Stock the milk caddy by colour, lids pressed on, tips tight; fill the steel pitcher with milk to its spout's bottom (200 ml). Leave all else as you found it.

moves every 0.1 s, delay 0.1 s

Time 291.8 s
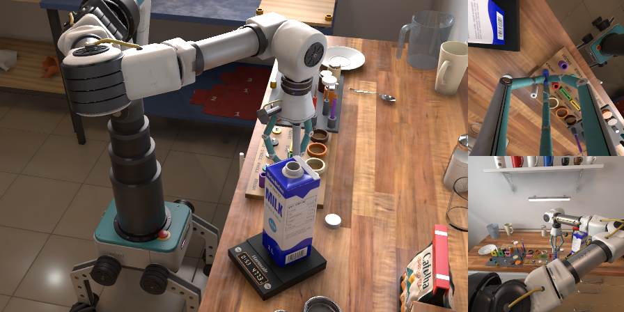C540 R531693475498600501489499599004t500491698i507504699m493504698e447616441

Rt500501499i498498499m502499499
R499497501t500499500i501500500m499500500
Rt500499500i501501500m499501500
Rt500499500i501501500m499501500
Rt500498500i502501500m498501500
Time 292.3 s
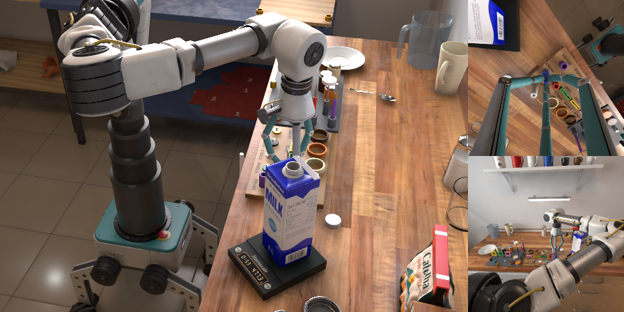C540 R531693475498600501489499599009t500489698i510506699m491506699e447616441

Rt500498500
Ri502501500m497501500
Rt500498500i502502500m497502500
R499492501t500494501i505503500m494503500
R499482501
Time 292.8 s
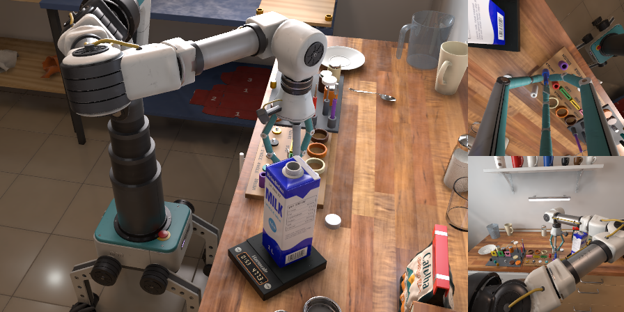C540 R531693474498600501489499599018t500485698i513508699m487508699e447616441

R500465501t500496501m497502501
R499450502i502501500
R499438504t500499500e500480507
R499431506e501474510
R500432516500498500500
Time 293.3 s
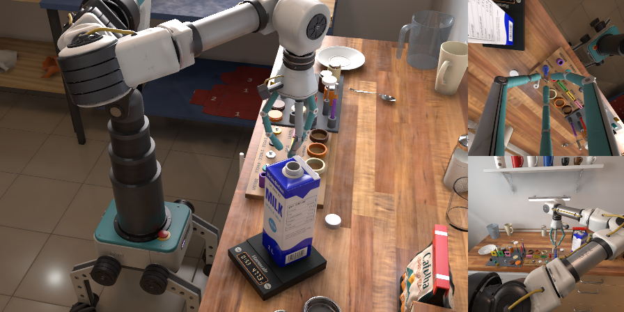C540 R531674475498600501489499599026t500481699i517510699m483510700e447610443

R501438529500496500500
R502454546500494500500
R502471559500493501500e521475520
R502489568500492501500e524478521
R502502571500491500500e525481521
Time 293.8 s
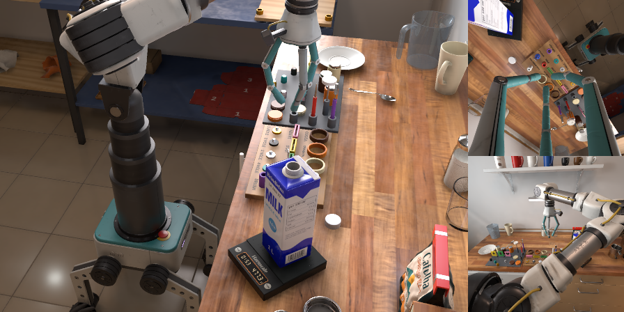C540 R533657492498600501481499598026t500480699i517510699m483510700e454598450

R502511572500491499500e527486521
R502516571501491499500e529489522
R502517571501491499500e531490524
R502518571501492500500e533491526
R502518571500492500500e535491530
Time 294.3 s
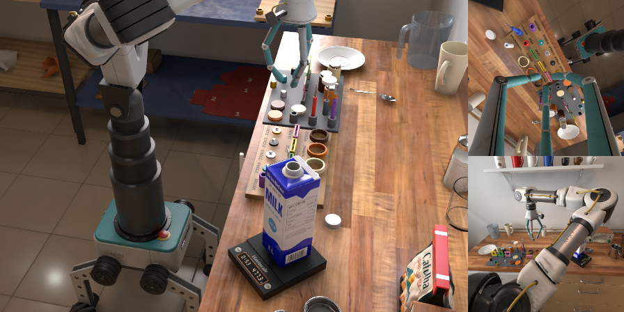C540 R535663519498600500469499595026t500480699i517510699m483510700e466592460

R502518571500491499500e536492533
R503518571501491499500e536493536
R503518571501491499500e536495538
R502518571501491499500e536497540
R502518571501491499500e536499543
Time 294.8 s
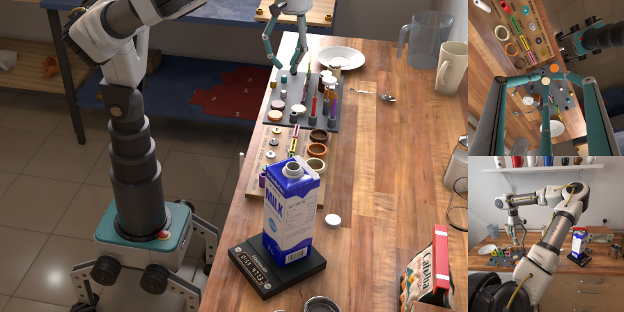C540 R537671547499600500458500591026t500480699i517510699m483510700e482588476

R502518571500491499500e535500546
R502519570500492499500e534502549
R503521570500492499500e533505550
R502525568501492500500e532509551
R502531565501492500500e530514549
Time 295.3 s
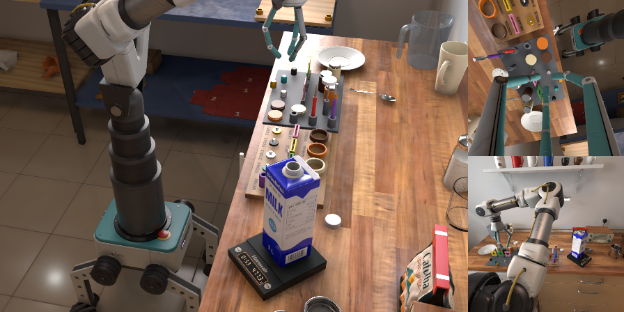C540 R539679575500600499448500585026t500480699i517510699m483510700e496589497

R502538559501492500500e529519547
R501547549501494499500e526523540
R501553538501495499500e524526533
R500550524e519525521
R500540514e513519513
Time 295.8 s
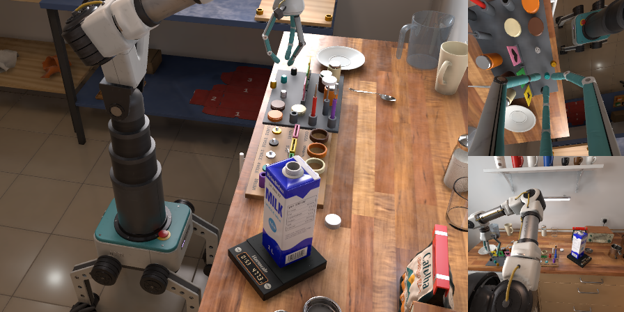C540 R540697593500600500441500581026t500480699i517510699m483510700e507597513

R499526506
hold
R498505501500500500500
hold
hold
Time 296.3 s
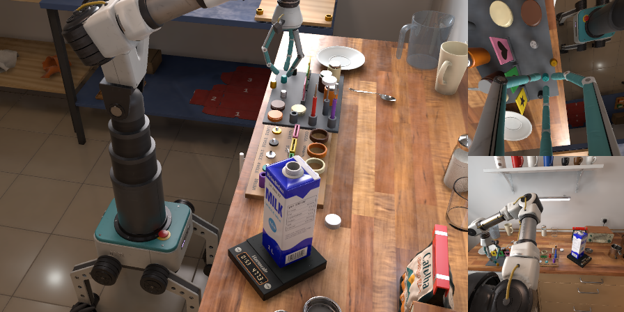C540 R540704595500600500440500580026t500480699i517510699m483510700e508600514

hold
hold
R500505501
R501511502
R501517502
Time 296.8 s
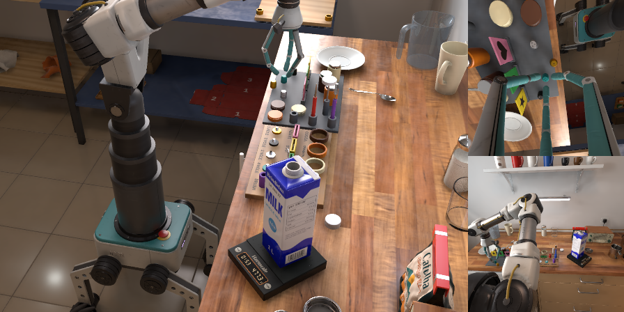C540 R540705595500600500440500580026t500480699i517510699m483510700e509601514

R501517502
R500512502
R499506501
hold
R499500501
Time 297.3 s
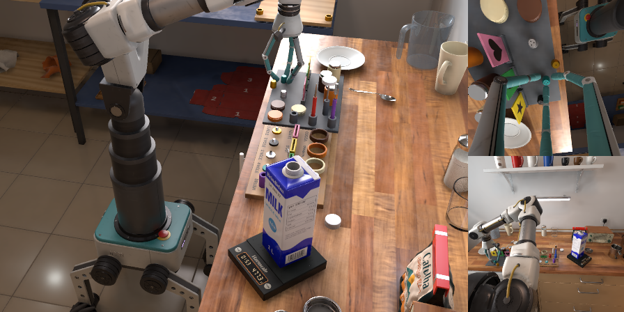C540 R541710595500600500440500580026t500480699i517510699m483510700e510603515

hold
hold
hold
Rt500502500i498499500m503498499
Rt500504500i497498500m505497499
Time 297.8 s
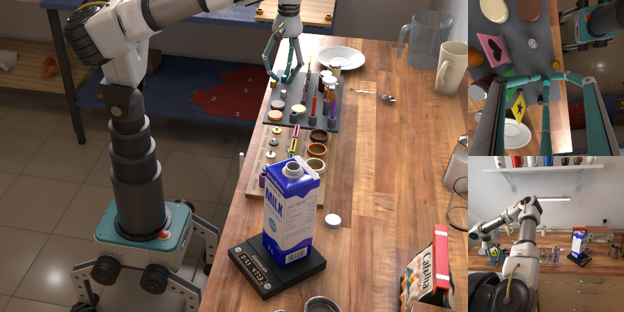C540 R541710595500600500440500580025t500481699i517510699m484510700e510603515

Rt500504500i497498500m505497500
Rt500504500i497498500
Rt500504500i497498500m503498500
Rt500504500i497498500m504497500
Rt500501500i499499500m502499500
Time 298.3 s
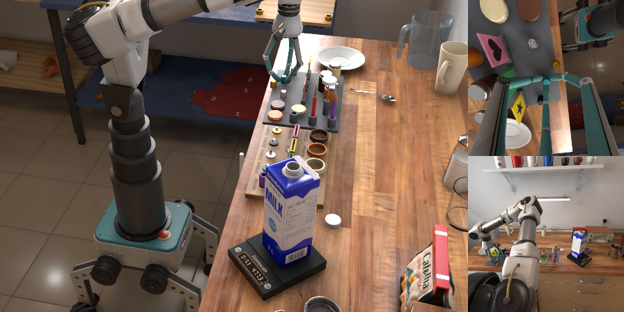C540 R541710595500600500440500580015t500486700i513508699m489507700e510603515

Rt500505498i493496497m507496497
Rt500509496i488493495m512493494
Rt500512495i485492494m515491493
Rt500511496m514492494
Rt500508498i488493496m511493496
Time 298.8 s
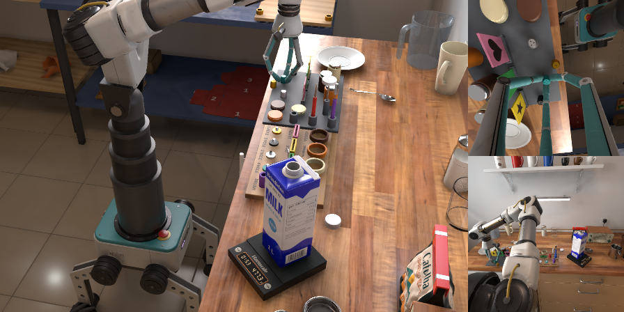C540 R541710595500600500440500580013t500487698i512508699m490506699e510603515

Rt500506498i491494496m509494496
hold
Rm509495497
Ri491494497
hold
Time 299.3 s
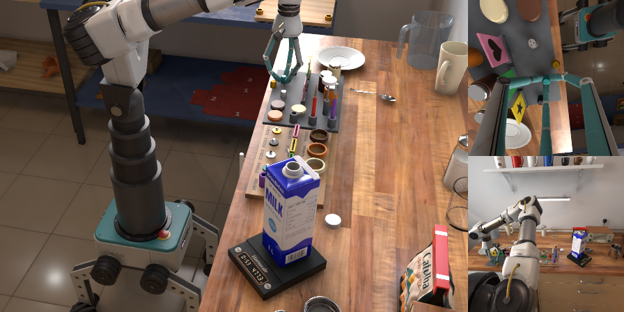C540 R541710595500600500440500580013t500487699i513507699m490506699e510603515

R499495500500499500500
R499487497500498500500
R497479486500494500500e492489484
R494474469499487500500
R491476453499480500500
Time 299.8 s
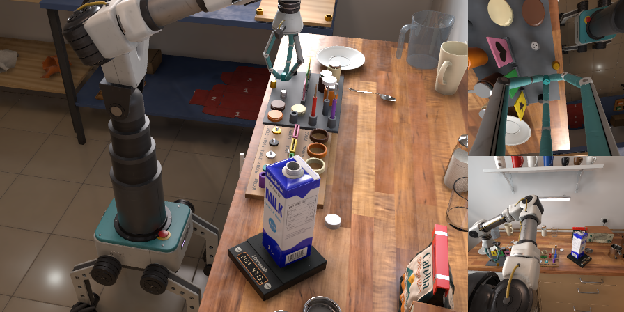C540 R540705591500600500436500577013t500487699i513507699m490506699e508600511

R489481441500475500500e479496439
R489487435500472500500e476500436
R488491433500471500500
R488494433499471500500
R488496433499471500500e468512437
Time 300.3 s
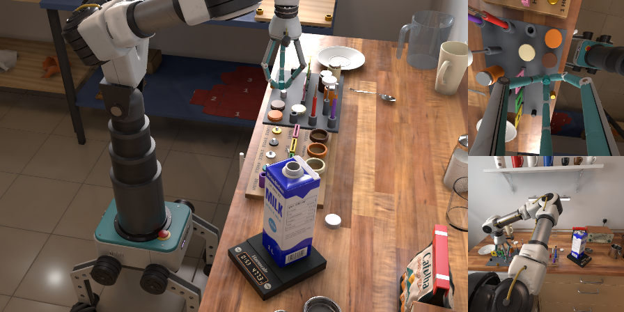C540 R536700566500600500412500548013t500487699i513507699m490506699e498600486

R488497433499471500500e465513440
R488497432499471500500e460512442
R488497432499470500500
R488497432499470501500
R488497432499470501500e453520450
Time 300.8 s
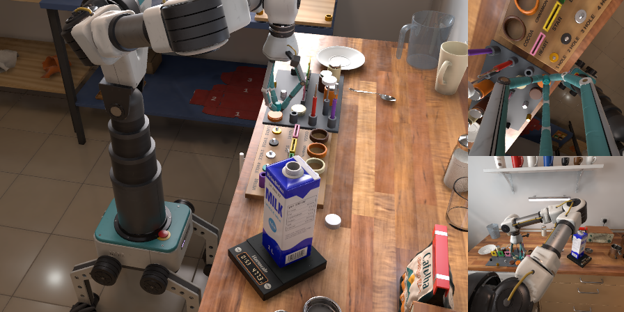C540 R531699538500600500400500510013t500487699i513507699m490506699e482606463

R488497432499471500500e450520454
R488497433499471500500e448520457
R488497433499471500500e447523460
R488500434499471500500e447525464
R489503435499471500500e449526469
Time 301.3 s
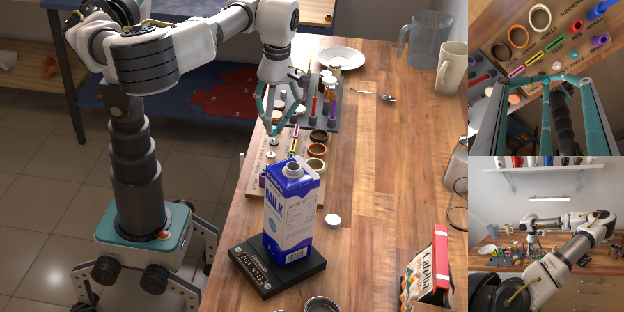C540 R526698511500600500404500470013t500487699i513507699m490506699e461614446

R490508445499476500500e457523476
R492512461499482500500e470519484
R495512478499489500500e484515491
Re492510495
R499503497
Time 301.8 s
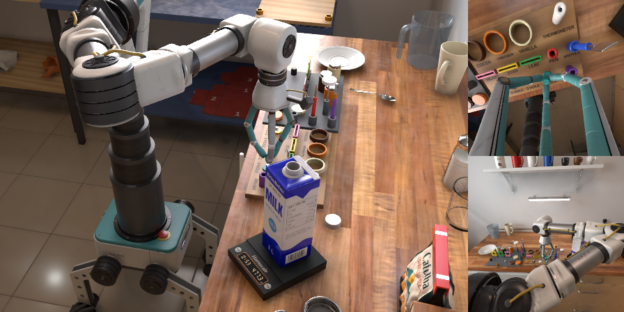C540 R523703495500600500414500448013t500487699i513507699m490506699e450621440

hold
hold
hold
R499499502
Ri490494496m508494496
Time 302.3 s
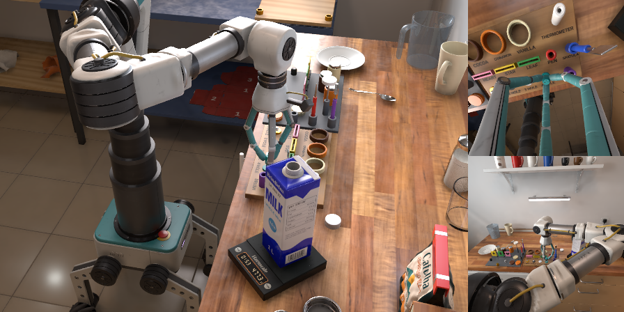C540 R523703495500600500415500448013t500487699i513507699m490506699e450621440

hold
hold
hold
hold
R498501502
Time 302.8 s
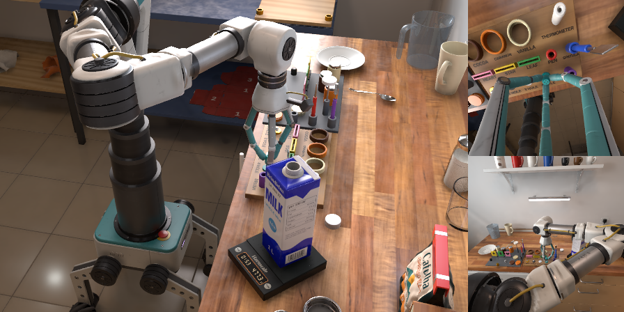C540 R523703495500600500415500448013t500487699i512507699m490506699e450621440

R498503503
R497505503
R498506502
R499506501
R499506501
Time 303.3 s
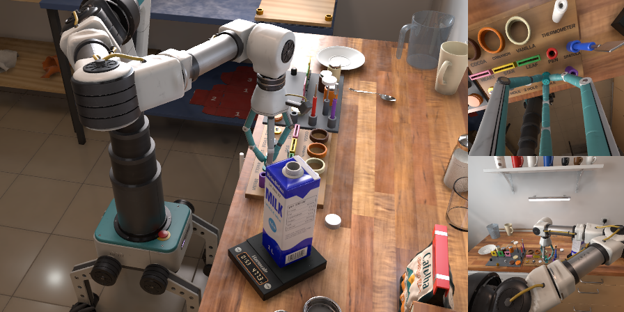C540 R522705495500600500415500448013t500487699i512507699m490506699e450622440

R499506501
R499506502
R499505502
R499498501t501508498i488491495m511494496
hold
